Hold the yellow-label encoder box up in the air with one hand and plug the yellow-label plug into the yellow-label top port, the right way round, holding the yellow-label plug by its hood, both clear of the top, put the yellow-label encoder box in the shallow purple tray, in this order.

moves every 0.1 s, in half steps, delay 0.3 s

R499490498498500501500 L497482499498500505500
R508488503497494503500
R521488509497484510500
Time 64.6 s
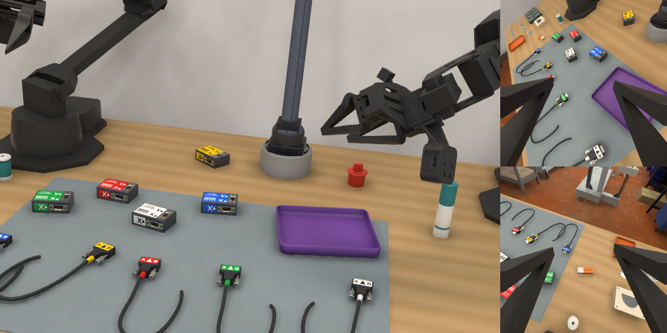C523 R401570504502554416403481485066 L535588470433564538570536562066

R544494517500464515500
R568508524508444519500
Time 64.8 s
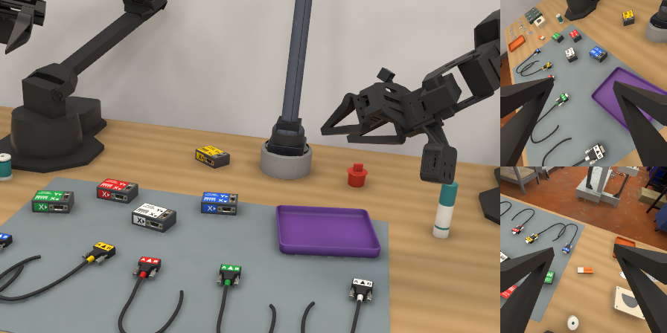C523 R402570504503554416403480483066 L535588470433564538570536562066

R586522532515426522500 L497482499
R598528540519416525500
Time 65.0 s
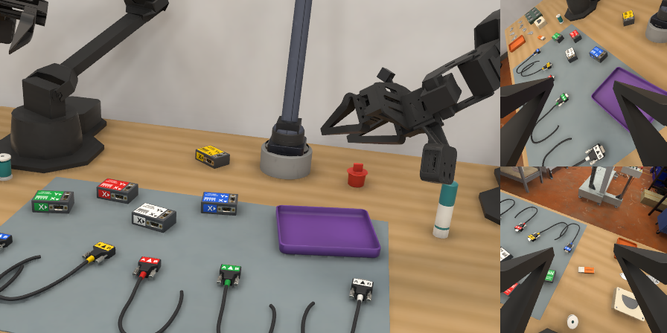C523 R404570505507555417405477477066 L535588470433564538570536562066

R606530543517406526500
R607530545513402527500
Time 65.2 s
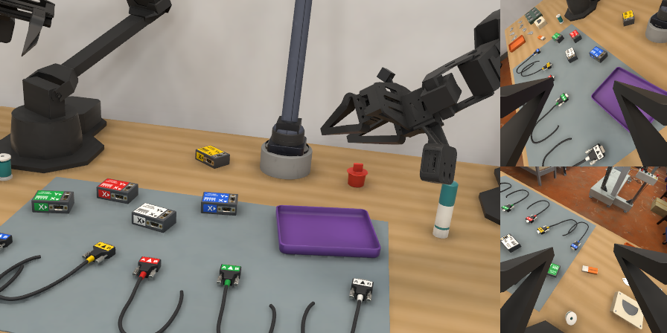C523 R410572507518559421412473460066 L535588470433564538570536562066

R607528545509402527500
R608528547506400526500
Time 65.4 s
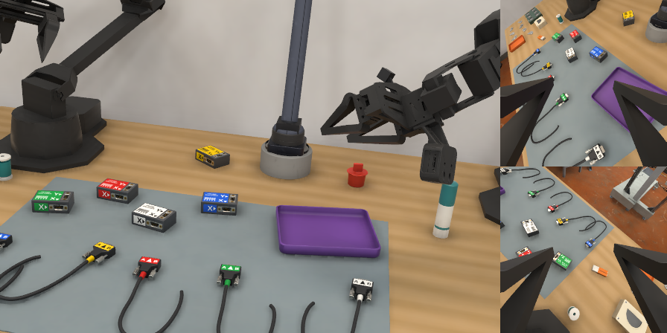C523 R419576511533565431427471438066 L535588470433564538570536562066

R608528547503398523500
R605526546500398522500
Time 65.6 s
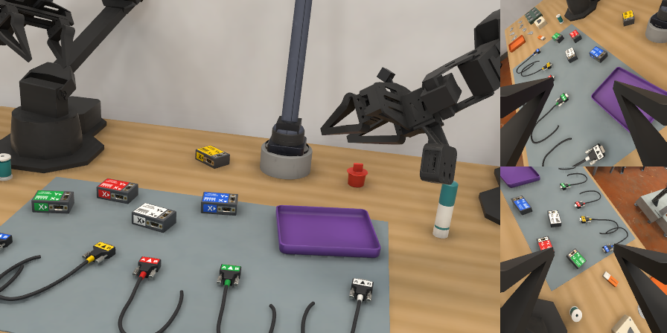C523 R427579515545570445449470420066 L535588470433564538570536562066

R604524544499398518500
R608522543497396514500
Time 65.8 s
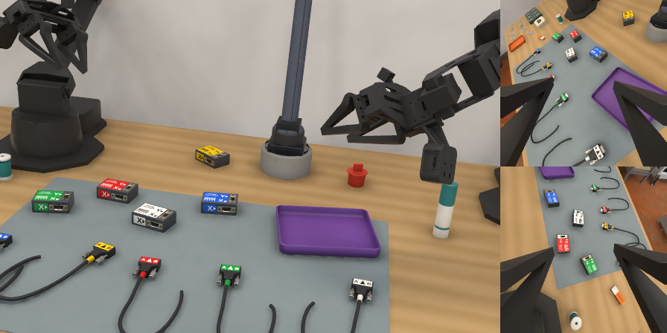C523 R436582519554575461476469408066 L535588470433564538570536562066

R608524543498396512500
R606524543499396509500
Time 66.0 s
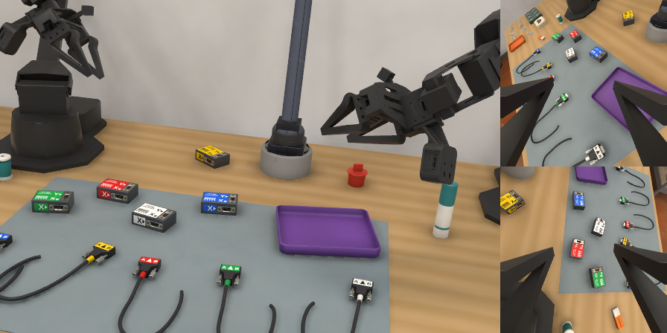C523 R444586523558578478504470405066 L535588470433564538570536562066

R606526548500396506500
R605524550502396506500
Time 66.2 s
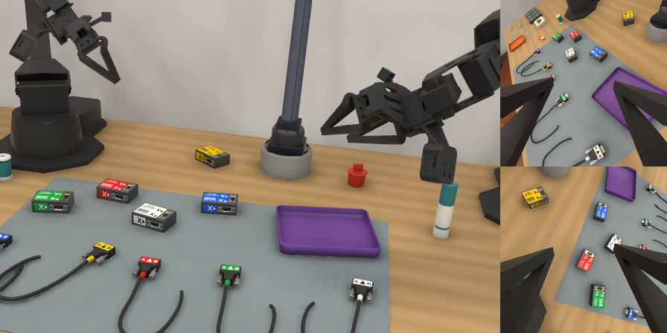C523 R452588527559581495533471410066 L535588470433564538570536562066

R603526551502396504500
R602526549503394503500
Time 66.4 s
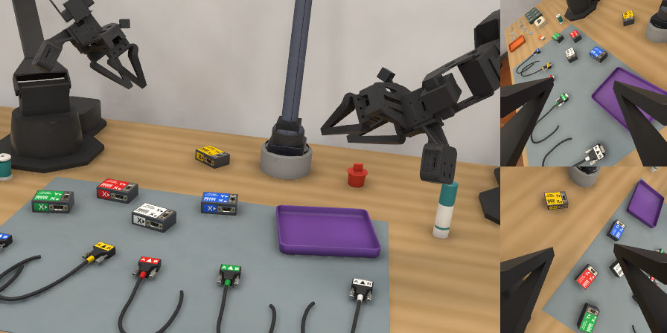C523 R460592531555583513559473424066 L535588470433564538570536562066

R603528547504394500500
R602528545506394500500
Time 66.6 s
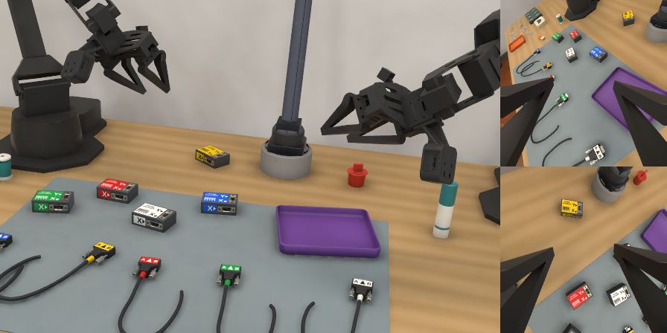C523 R467594535547583529579475444066 L535588470433564538570536562066

R599530542506398500500
R596530539508402499500
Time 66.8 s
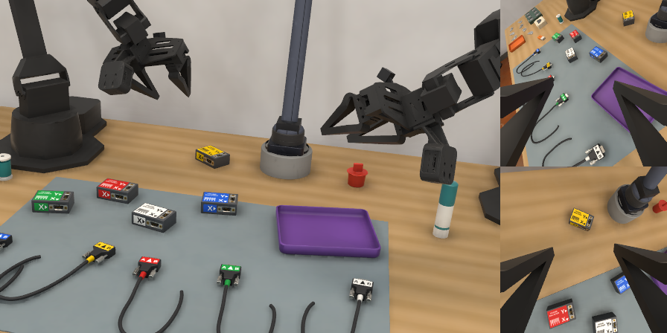C523 R475597539535583542592477469066 L535588470433564538570536562066

R583538533507418497500
R566550525507436495500
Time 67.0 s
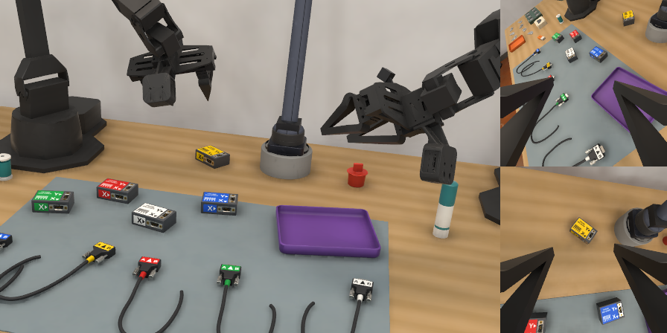C523 R482601542521582552597477496066 L535588470433564538570536562066

R544564517505460496500
R523572510504478498500
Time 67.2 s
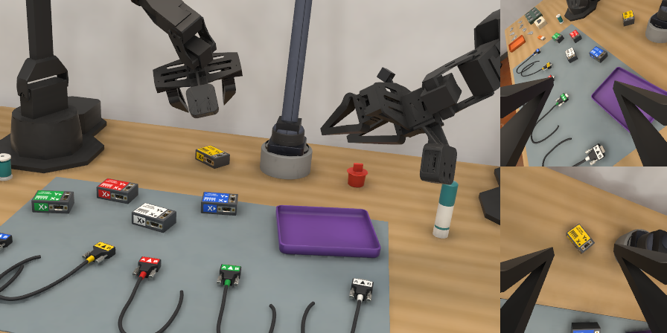C523 R489604545507581558595478520066 L535588470433564538570536562066

R511568506
R508554503
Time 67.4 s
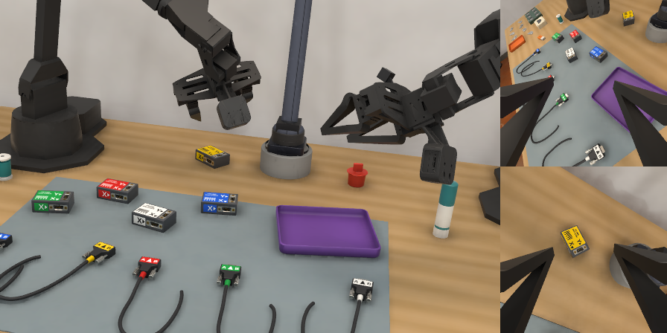C523 R492609547499580560592477533066 L535588470433564538570536562066

R504538505
hold
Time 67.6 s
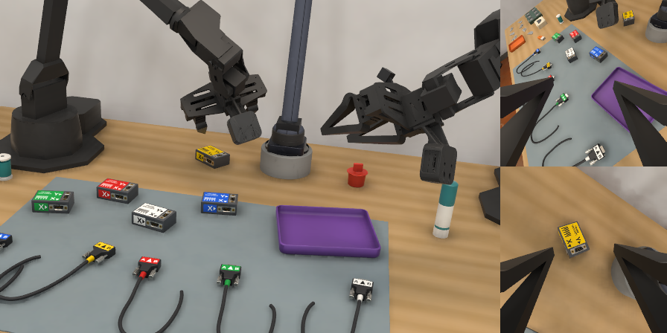C523 R494616548496579561591477536066 L535588470433564538570536562066

hold
hold
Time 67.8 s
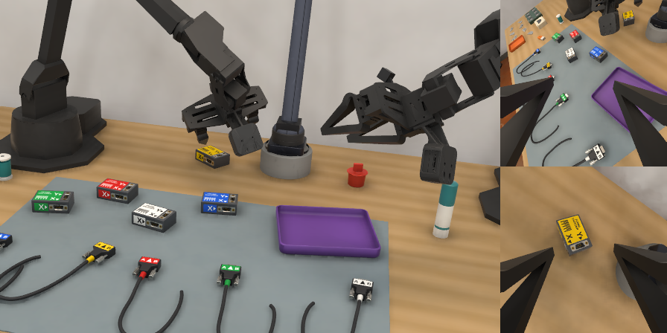C523 R494620547496579561590477536066 L535588470433564538570536562066

R502496506
R500496515503500490500
